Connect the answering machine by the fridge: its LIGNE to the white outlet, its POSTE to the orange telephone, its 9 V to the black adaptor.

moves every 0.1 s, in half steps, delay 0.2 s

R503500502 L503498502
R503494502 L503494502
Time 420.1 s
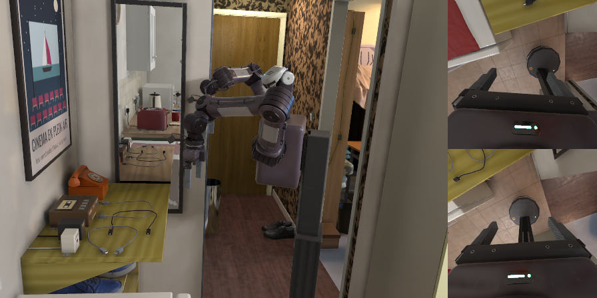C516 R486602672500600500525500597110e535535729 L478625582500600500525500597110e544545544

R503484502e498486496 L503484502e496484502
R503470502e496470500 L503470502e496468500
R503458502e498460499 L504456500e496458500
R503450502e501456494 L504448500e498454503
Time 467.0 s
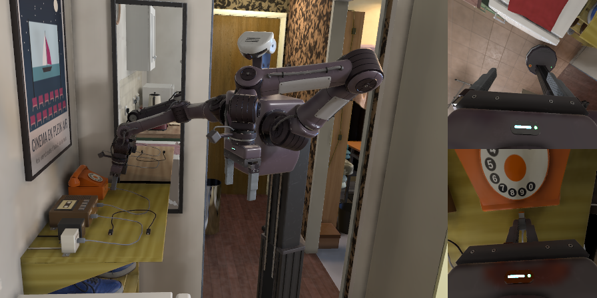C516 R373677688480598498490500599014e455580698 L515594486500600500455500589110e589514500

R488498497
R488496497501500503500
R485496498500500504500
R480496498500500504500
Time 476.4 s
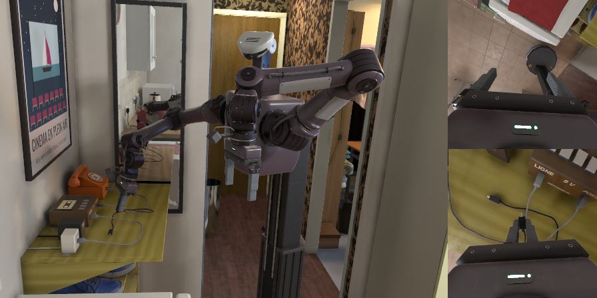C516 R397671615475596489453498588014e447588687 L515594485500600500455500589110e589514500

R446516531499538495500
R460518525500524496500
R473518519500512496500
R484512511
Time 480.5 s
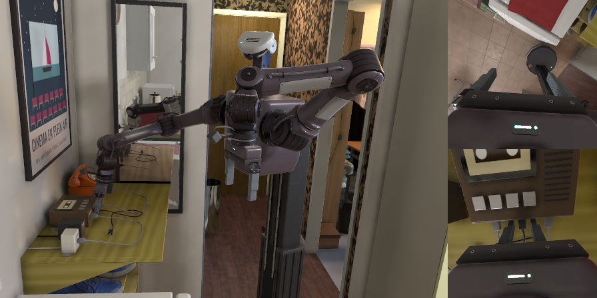C516 R374677624479598498490500599034e442592675 L515594485500600501455500589110e589514500

R509480501
R515472495501492503500
R517472487501480503500
R522478476502464504500
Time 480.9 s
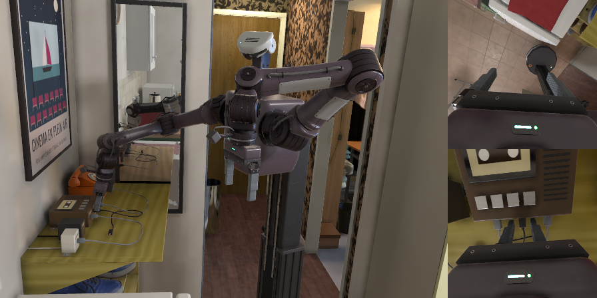C516 R376673623478598497487500599034e442591677 L515594485500600500455500589110e590514500

R526486464502452504500
R531496456502442504500e497492501
R533500452502436504500
R535502453504434505500
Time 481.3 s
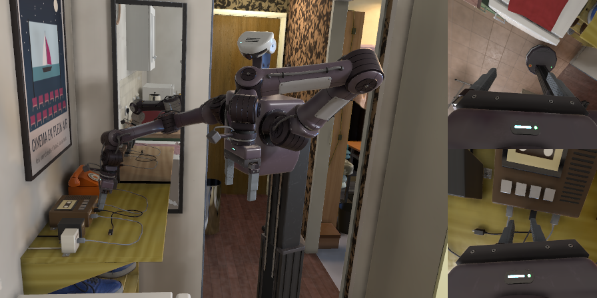C516 R380670617478597492460498591034e443590679 L515594485500600501455500589110e590514500

R535504453504434505500
R533504452501434505500
R533502452501434505500
R534502451501434505500
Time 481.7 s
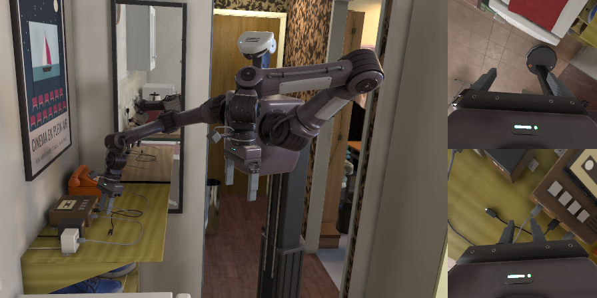C516 R387671607480597484420493560034e442589678 L515594485500600501455500589110e590514500

R533502452501436505500
R530504457501440503500
R526502464501448503500
R519500476501464503500
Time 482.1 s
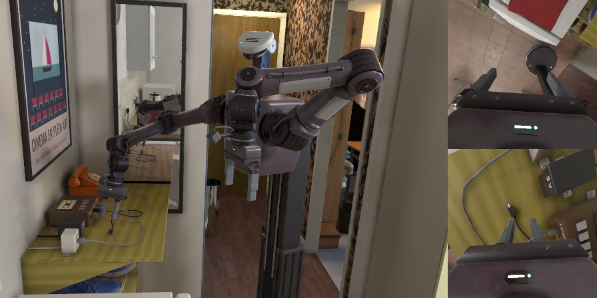C516 R395672596487596477402490514034e441590676 L515594485500600501455500589110e590514500

R513500487500478500500e490494485
R508500495500490500500
R503498499
hold
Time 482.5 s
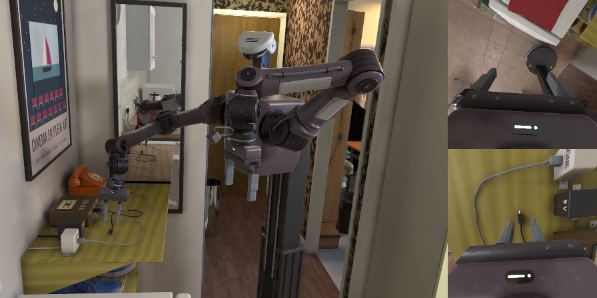C516 R398673591492596474401489489034e439589672 L515594485500600501455500589110e590514500

hold
hold
R503516499502502492500
R504536498507502485500
R504542498507500485500
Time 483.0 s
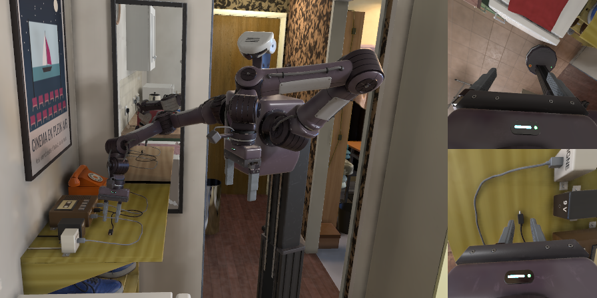C516 R398673591492596475401489489034e439589672 L515594485500600501455500589110e590514500

R503540499504500489500
R502532501503502495500
R503520502
R502508504500500500500
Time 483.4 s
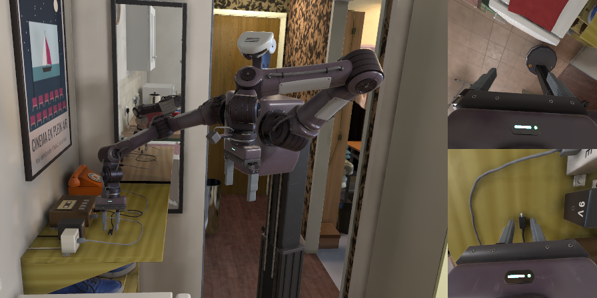C516 R398683590502598479401500490034e437593664 L515595485500600501455500589110e590514500

hold
hold
hold
hold
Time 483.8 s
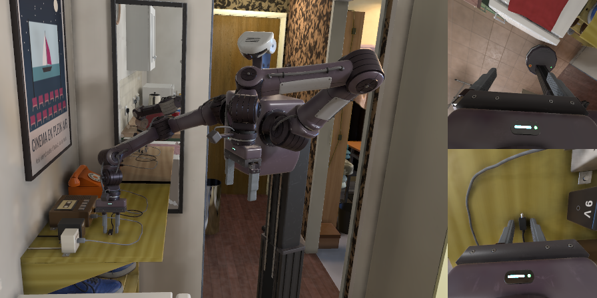C516 R398684590502598479401500490034e437594663 L515594485500600501455500589110e590515500

hold
R502498501500500500466
hold
hold
hold
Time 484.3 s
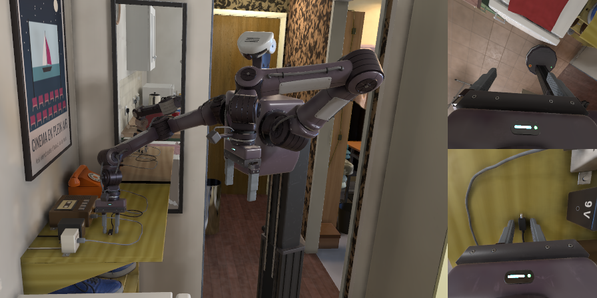C516 R398684590502598479401500490034e437594663 L515594485500600501455500589110e590515500

hold
hold
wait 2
R502490501498500503500
R502478501498500508500
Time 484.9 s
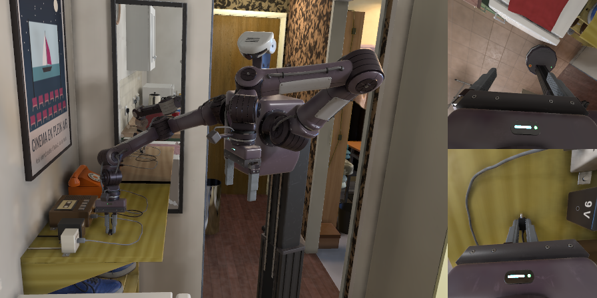C516 R398684590502598479401500490014e437594662 L515594485500600501455500589110e590514500

R503464502496502511500
R502454501495506513500
R497454501494518510500
R494460499495530509500
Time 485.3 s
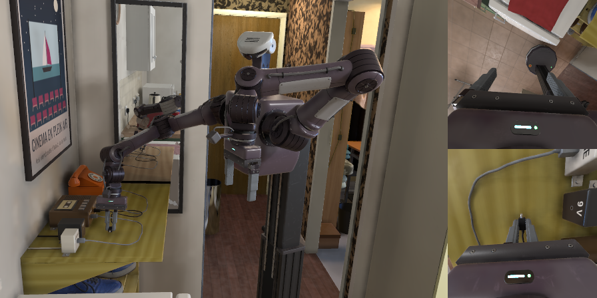C516 R398679590496597477401493491014e438591669 L515594485500600501455500589110e590515500

R492474498496544502500
R490488494498556496500
R488496493500562493500
R488498493501564491500
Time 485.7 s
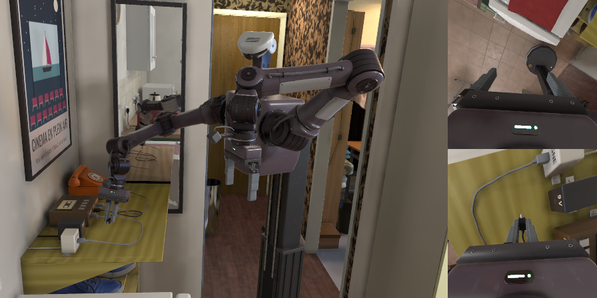C516 R396672590485596476402490519014e439591671 L515594485500600501455500589110e590514500

R489498496501566491500e490506466
R489498496500566493500e490504466
R489498496499566495500
R489498496496566495500
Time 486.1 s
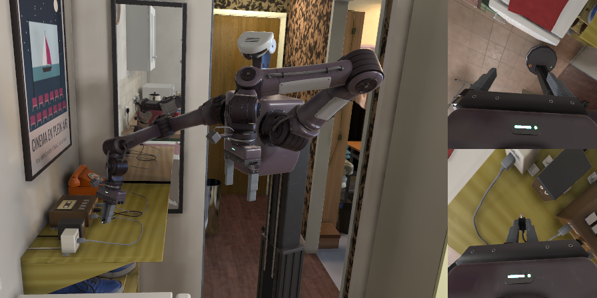C516 R394671588482597484419495558014e438593666 L515594485500600501455500589110e590514500

R489500496497566498500
R485502493497562498500
R483510490498552499500
R479516488498540499500
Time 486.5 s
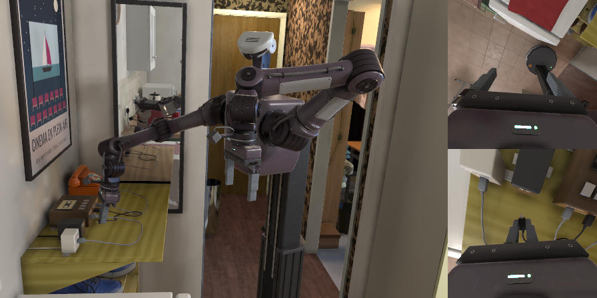C516 R390672586479597493463499593014e437596657 L515594485500600501455500589110e590514500

R478520487498526499500
R481520489500512500500
R488514493500504500500
R495506497
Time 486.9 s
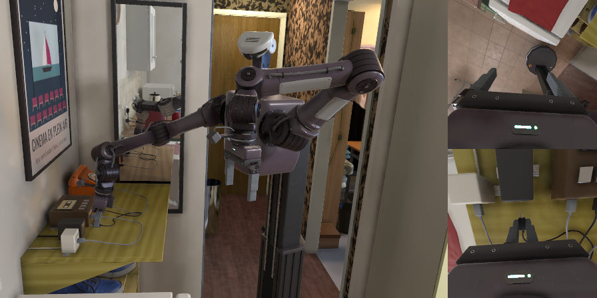C516 R385676583479598498489500599014e436598648 L515595485500600501455500589110e590514500

hold
R502500501
hold
hold
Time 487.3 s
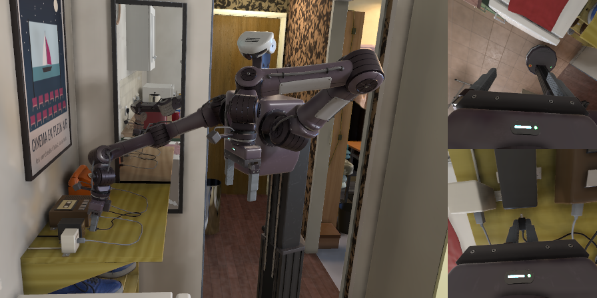C516 R384677582479598498490500599014e436598647 L515594485500600501455500589110e590515500

R502498501
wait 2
R499498502
R495498501
R490498501
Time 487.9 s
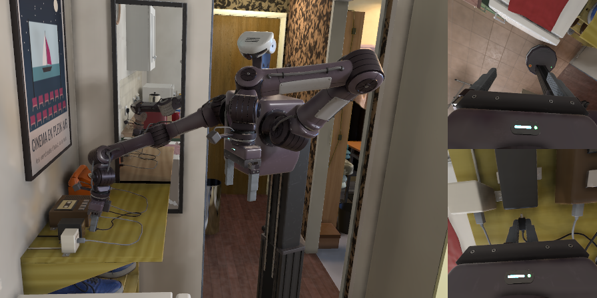C516 R383677582479598498490500599014e436598647 L515594485500600501455500589110e590514500

R486496501
R486496501
R487498502
R486498501501500503500
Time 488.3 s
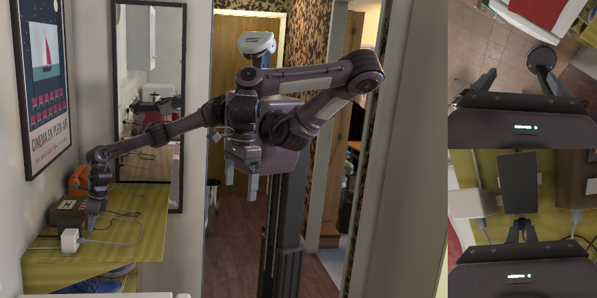C516 R381677582479598498490500599014e436597645 L515594485500600501455500589110e590514500

R479496499500500504500
R475496499499502506500
R472496497498502508500
R475496499
